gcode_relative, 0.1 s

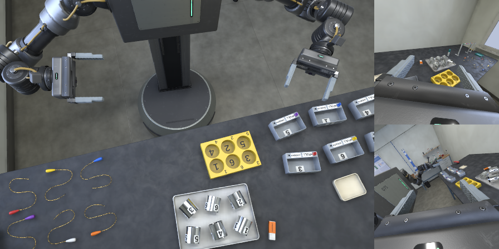R 359 -224 351, 11 99 -7, 96 -12 -26, 110. L 459 380 288, 83 -55 -10, -55 -83 -5, 106. Camera 753 -25 988, -32 4 -95, 15 99 -1

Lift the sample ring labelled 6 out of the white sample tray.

T2 G91 G1 X16.0 Y-11.9 Z-8.0 A0.7 B1.4 C0.2 S102.0
